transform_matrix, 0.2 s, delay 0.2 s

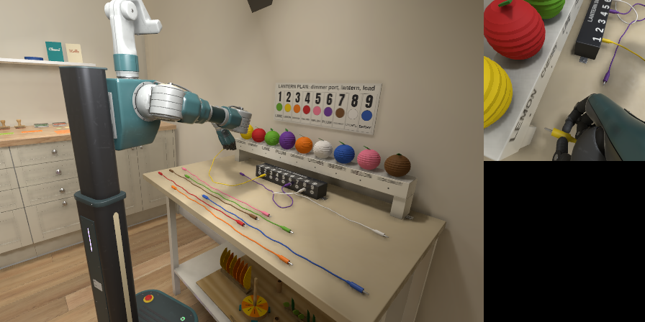R 667 -26 99, 57 24 -79, -31 -83 -47, 1, tips 19 35 107, 18 56 108, 6 45 64, -10 43 56, -22 42 51. Base. Camera -526 -763 442, 84 47 -29, 49 -87 2
matrix: 0.765 -0.305 0.566 0.667 -0.505 -0.830 0.235 -0.026 0.399 -0.466 -0.790 0.099; gripper: 0.001; thumb: 0.019 0.035 0.107; index: 0.018 0.056 0.108; middle: 0.006 0.045 0.064; ring: -0.010 0.043 0.056; little: -0.022 0.042 0.051
base: 0.000 0.000 0.000

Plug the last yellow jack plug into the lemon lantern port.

matrix: 0.745 -0.332 0.578 0.683 -0.535 -0.816 0.221 -0.042 0.398 -0.474 -0.785 0.092; gripper: 0.000; thumb: 0.020 0.039 0.105; index: 0.019 0.052 0.106; little: -0.021 0.041 0.052
